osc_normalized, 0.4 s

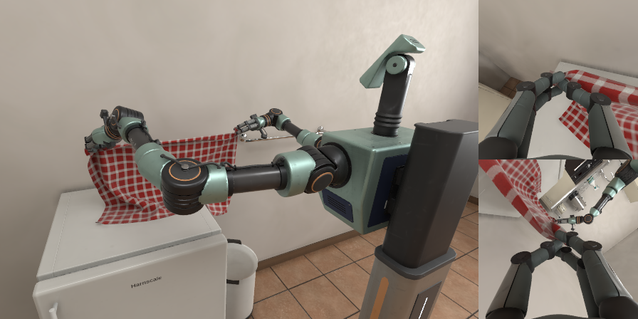R 620 181 1132, -21 97 -16, -80 -7 60, 0, tips 0 -2 143, 12 3 147, -12 -8 142. L 569 750 1130, 73 45 -52, 39 -89 -22, 0, tips 0 9 144, 12 1 146, -12 1 144. Camera -395 687 1419, 83 -43 -35, -44 -90 4

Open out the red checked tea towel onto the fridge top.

[-0.206, -0.017, 0.414, 0.007, 0.003, 0.109, 1.00, 0.000, 0.000, 0.000, 0.000, 0.000, 0.000, 0.000, 0.000, 0.000, -0.211, -0.009, 0.416, 0.027, 0.115, -0.135, 1.00, 0.000, 0.000, 0.000, 0.000, 0.000, 0.000, 0.000, 0.000, 0.000]
